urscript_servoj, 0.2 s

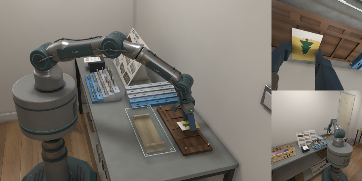R joints 25 66 52 17 55 -42, 757 -268 65, 22 16 -96, -15 98 13, 71. Torso joints 194. Base. Camera 317 -1439 974, 12 85 -52, 99 -12 3
servoj([0.4310, 1.1517, 0.9113, 0.3002, 0.9599, -0.7292])
rq_move(55)
set_torso([0.194])
set_base([0.000, 0.000, 0.0000])

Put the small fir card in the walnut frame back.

servoj([0.4311, 1.1552, 0.9096, 0.3002, 0.9545, -0.7296])
rq_move(61)
set_base([0.000, 0.000, -0.0002])
